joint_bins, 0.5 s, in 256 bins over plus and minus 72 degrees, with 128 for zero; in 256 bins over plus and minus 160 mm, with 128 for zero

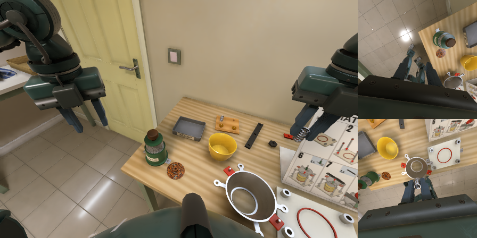R joints 124 61 -96 124 -63 100 -90, 332 -234 333, 0 0 -100, -42 -91 0, 17. L joints 125 62 -101 125 -64 97 -87, 334 234 316, -1 0 -100, 50 -87 0, 44. Torso joints 493. Base. Head 5 42. Camera 113 6 547, 74 6 -67, 9 -100 0

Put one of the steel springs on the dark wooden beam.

127 127 128 127 128 128 128 31 127 128 128 127 127 128 127 102 128 61 99 110 128 128
